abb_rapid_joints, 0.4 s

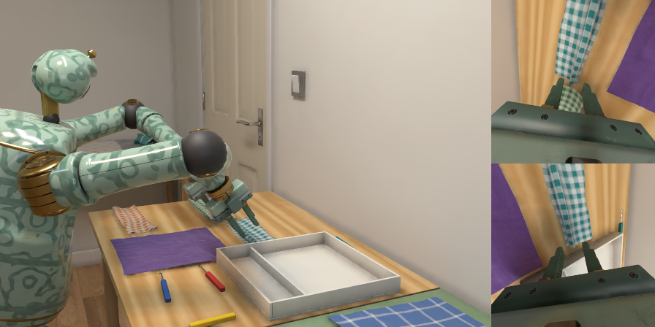R joints 123 31 -113 112 -141 79 -23, 606 -115 67, 55 1 -83, 83 1 55, 35. L joints 122 27 -112 109 -141 81 -22, 608 97 65, 55 0 -83, -83 0 -55, 35. Torso joints 167. Base. Camera 95 -1312 521, 38 90 -21, 92 -39 -1
T_ROB_R: MoveAbsJ [123.4,30.5,-113.3,111.8,-140.5,79.1,-22.6], vmax, fine, tool0;
T_ROB_R: g_MoveTo 35.1;
T_ROB_L: MoveAbsJ [122.2,27.2,-112.0,109.5,-140.9,80.9,-21.8], vmax, fine, tool0;
T_ROB_L: g_MoveTo 35.1;
Set_torso [166.5];
Set_base [0.0,0.0,0.0];

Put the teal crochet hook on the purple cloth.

T_ROB_R: MoveAbsJ [125.5,30.0,-110.5,106.7,-126.6,81.4,-33.2], vmax, fine, tool0;
T_ROB_L: MoveAbsJ [124.1,26.8,-109.0,104.2,-127.2,83.0,-32.6], vmax, fine, tool0;
Set_base [0.0,-0.2,0.0];
